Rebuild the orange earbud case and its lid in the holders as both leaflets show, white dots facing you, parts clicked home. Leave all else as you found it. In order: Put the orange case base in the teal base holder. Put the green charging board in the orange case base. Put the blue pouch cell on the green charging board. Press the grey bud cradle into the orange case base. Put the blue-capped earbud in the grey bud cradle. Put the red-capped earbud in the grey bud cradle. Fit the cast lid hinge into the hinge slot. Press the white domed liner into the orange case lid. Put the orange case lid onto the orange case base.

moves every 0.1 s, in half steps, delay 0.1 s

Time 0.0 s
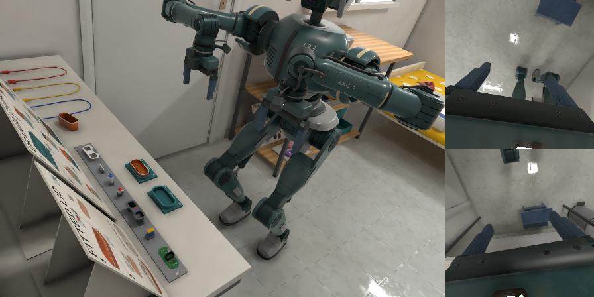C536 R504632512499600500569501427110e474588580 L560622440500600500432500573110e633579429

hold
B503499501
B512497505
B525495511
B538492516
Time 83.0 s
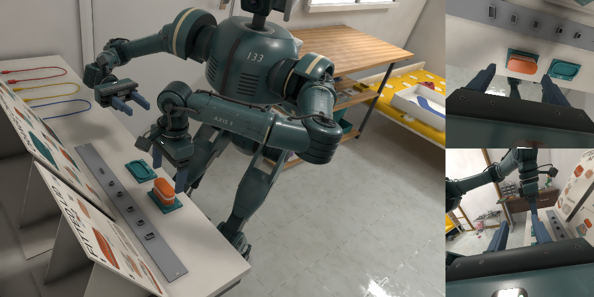C536 R469621451573501431431500427045e428632563 L495636410501600500438500578099e569587396

L570436480
L562452482
L544466487
L522482493
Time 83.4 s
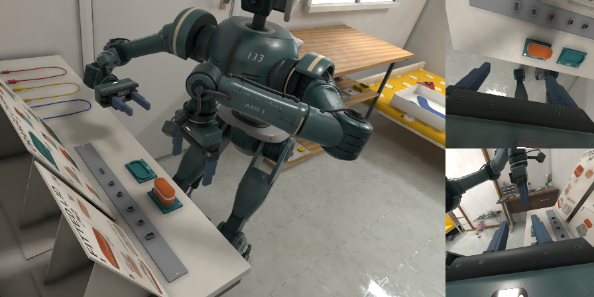C536 R469621451573501431431500427045e428632563 L507626406500600500438500578110e579584395

hold
L502500500
hold
hold
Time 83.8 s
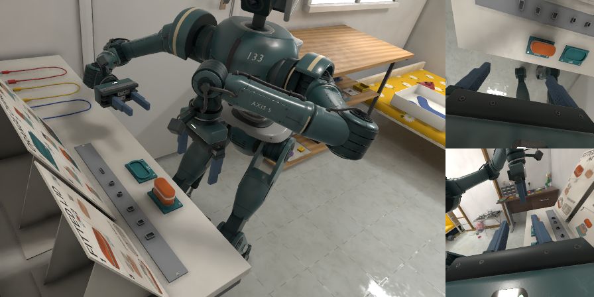C536 R469621451573501431431500427045e428632563 L509625406501600500438500578110e582583395

hold
hold
hold
hold
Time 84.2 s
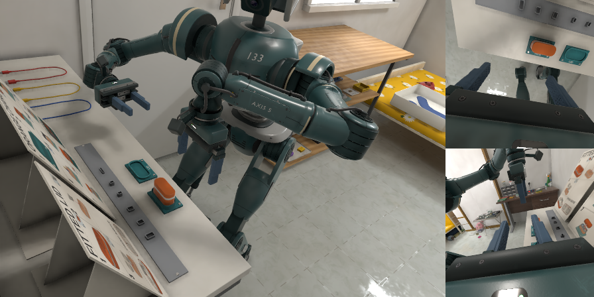C536 R469621451573501431431500427045e428632563 L509625406501600500438500578110e582583395

hold
hold
hold
hold
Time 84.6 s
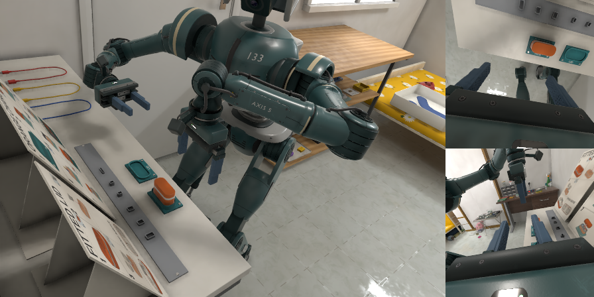C536 R469621451573501431431500427045e428632563 L509625406501600500438500578110e582583395

done
